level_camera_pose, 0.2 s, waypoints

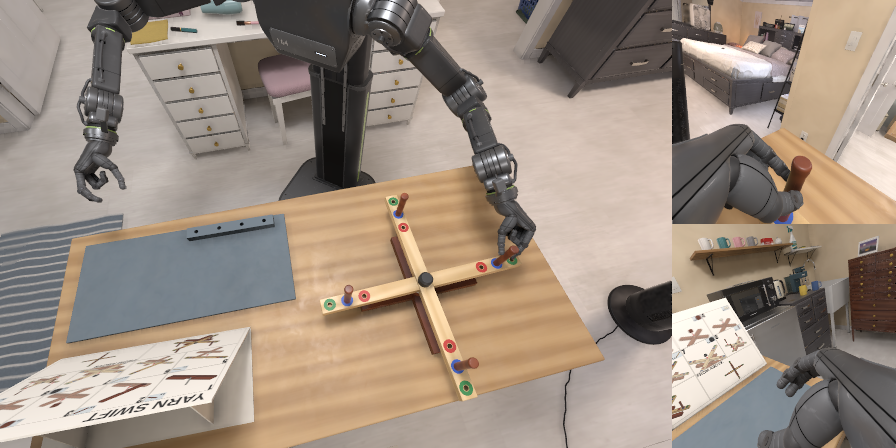R -517 595 411, 51 58 -64, -79 0 -62, 44, tips 12 11 104, 20 68 105, 5 68 105, -8 34 55, -17 33 50. L 395 637 281, -27 60 -75, -95 -3 32, 6, tips 12 -26 104, 13 -49 106, 5 -38 53, -9 -36 47, -18 -35 43. Base. Camera 767, 1 88 48, 100 -1 0
R371649353551558436421500438044t500500500i500500500m500500500r500500500l500500500 L599659320473560425405497532006t500500500i500500500m500500500r500500500l500500500 B500500500

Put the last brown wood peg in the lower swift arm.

Rt500501500r500500499 L599660319473560425405497532000t501493498i501508498m500501502r500500501l500500501
